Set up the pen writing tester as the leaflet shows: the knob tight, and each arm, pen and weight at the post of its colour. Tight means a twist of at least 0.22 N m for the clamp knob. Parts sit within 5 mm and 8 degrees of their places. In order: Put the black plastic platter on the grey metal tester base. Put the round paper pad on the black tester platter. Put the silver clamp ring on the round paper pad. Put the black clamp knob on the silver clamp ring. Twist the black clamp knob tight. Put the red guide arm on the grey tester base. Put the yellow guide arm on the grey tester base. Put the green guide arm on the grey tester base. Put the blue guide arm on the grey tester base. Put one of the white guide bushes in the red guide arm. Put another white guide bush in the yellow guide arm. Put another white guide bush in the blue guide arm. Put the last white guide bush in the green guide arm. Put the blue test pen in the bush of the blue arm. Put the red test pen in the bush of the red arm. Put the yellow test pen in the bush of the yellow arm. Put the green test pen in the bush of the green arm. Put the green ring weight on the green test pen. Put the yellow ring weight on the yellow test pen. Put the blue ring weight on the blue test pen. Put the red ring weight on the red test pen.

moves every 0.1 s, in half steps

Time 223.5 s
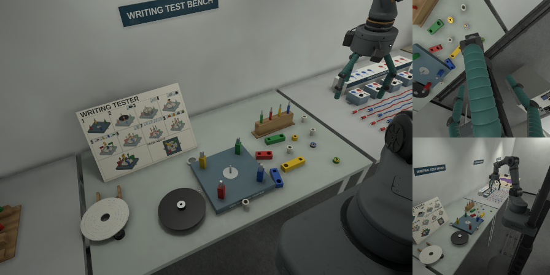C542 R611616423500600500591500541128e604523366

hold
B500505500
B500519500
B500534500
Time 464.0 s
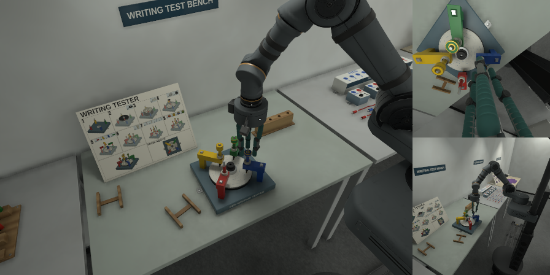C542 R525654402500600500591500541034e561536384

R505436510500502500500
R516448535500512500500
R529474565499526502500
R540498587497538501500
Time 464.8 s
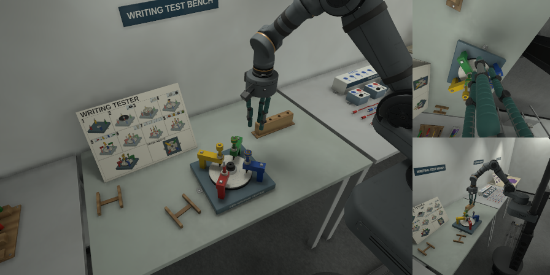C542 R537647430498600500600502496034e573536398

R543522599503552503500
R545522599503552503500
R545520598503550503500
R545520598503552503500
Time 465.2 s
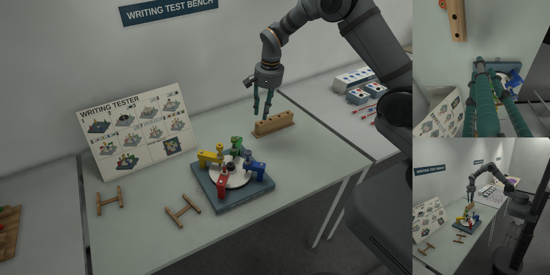C542 R547652451496600501591504458034e578544411

R543520599503552503500
R543520599504552501500
R543520599504552501500
R543524599506550502500
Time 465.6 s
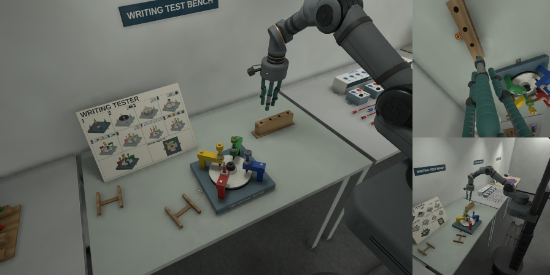C542 R556656473496600504568506427034e582556422

R541526598506548502500
R536532586504540501500
R528540568504526501500
R515540543504512499500
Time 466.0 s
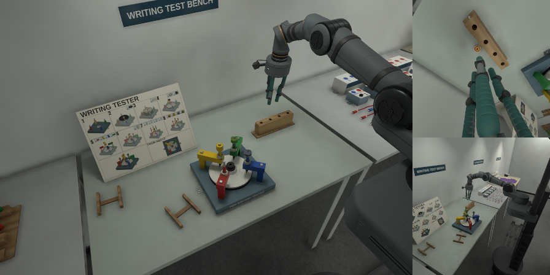C542 R564663490496600507544508410034e586576431

R506530521
R499518508
R499510504
hold
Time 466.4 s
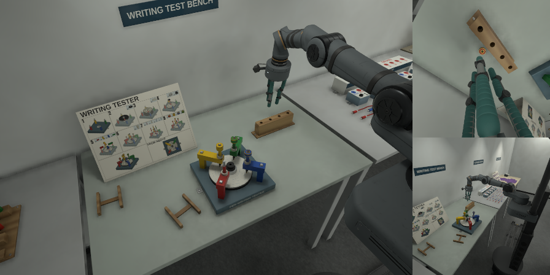C542 R565668493497600508542509410034e586584432

R499502502500500500500
hold
R498500499
hold
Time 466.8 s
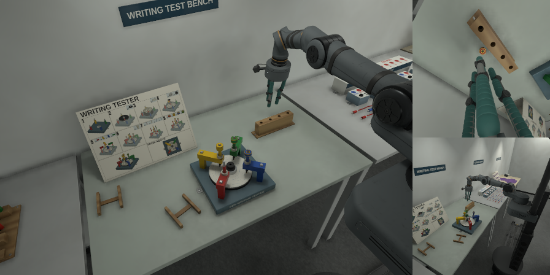C542 R564668493497600508542509410034e586585432

R500504500
R500518500e502520501
R500534500e502538501
R500548500e500550500
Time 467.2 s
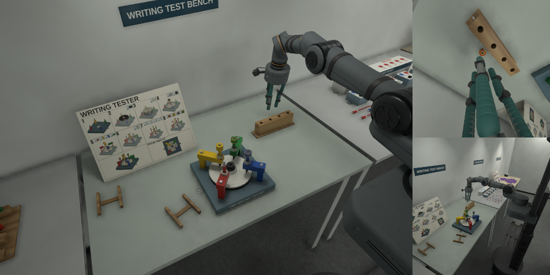C542 R564674493497600508542509410034e586589432

R501554503e500552500
R500552500e500550500
R499546502e498548499
R500542500e500542500
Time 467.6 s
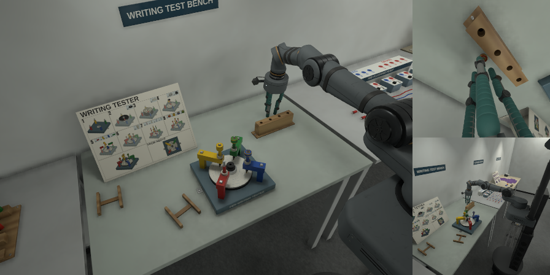C542 R564683493496600508542509410034e585600432

R500534500e502534501
R500520500e500524500
hold
R500500500
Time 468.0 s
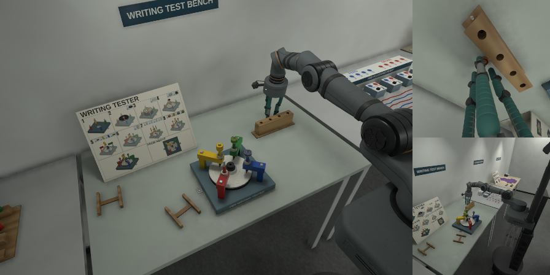C542 R564688493497600508542509410034e586605432

hold
hold
hold
R500504500
R501508498
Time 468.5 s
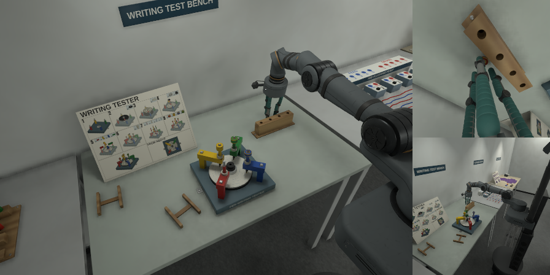C542 R564688493497600508542509410034e585605432

R501510498
R501510498500502500500
R501512496
R501512496
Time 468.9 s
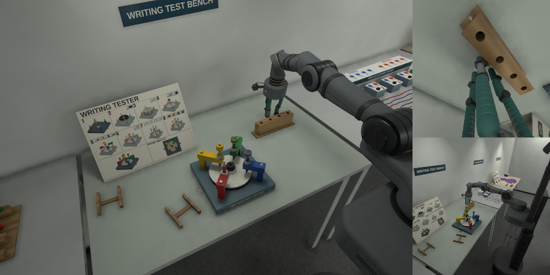C542 R565691493497600508542509409034e586605432

R501510498
R500512500
R500512500
R500512500
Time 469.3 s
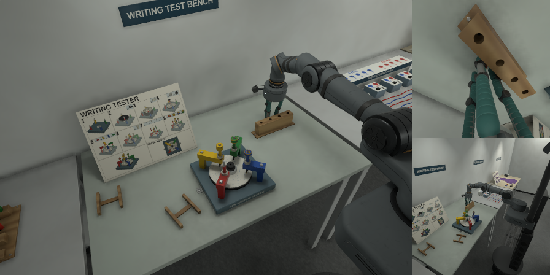C542 R565693492497600508542509409034e585606432

R500512500
R500512500
R500510500500500500495
R501504498
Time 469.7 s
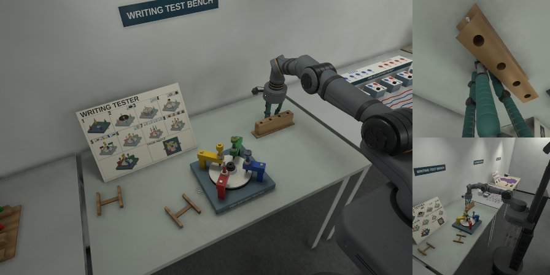C542 R565695492497600508541508409033e585608432

R501502498500500500493
R501502496
hold
hold
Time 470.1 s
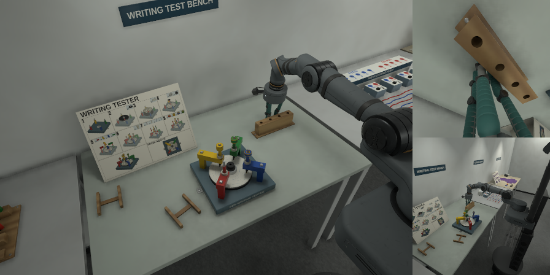C542 R565695492497600508542509409026e586605432

hold
R502502501500500500493
hold
hold
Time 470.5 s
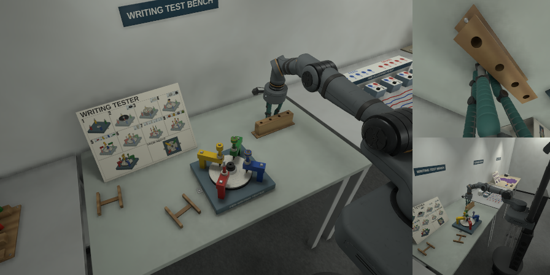C542 R565696491496600508542509409025e586605432

hold
hold
hold
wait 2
R499480502
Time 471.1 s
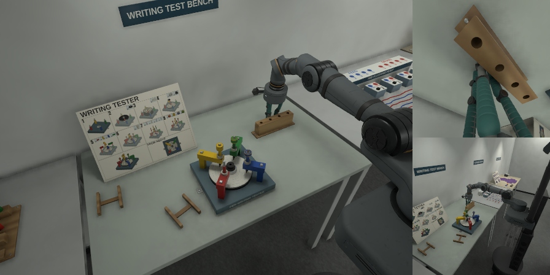C542 R565696491496600508541509409024e586605432

R499458504
R497426501
R497408497
R492404485
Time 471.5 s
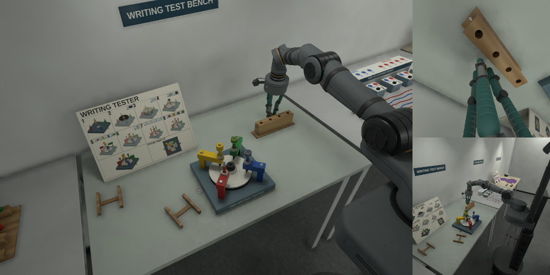C542 R565684492496600508541509409024e586596431

R486414468498496499500
R469428441498490499500
R453444419498486499500
R445458407500482500500
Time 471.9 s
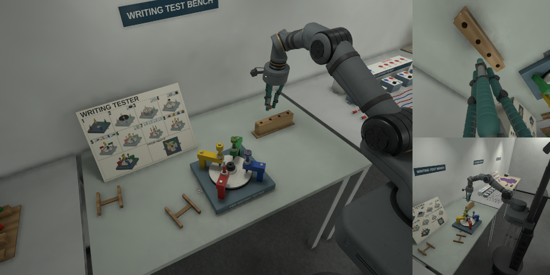C542 R560667484496600508546509412024e584575423

R445466407498480499500
R445468406496480499500e481442443
R445468406496480499500e483450444
R447468406498480499500
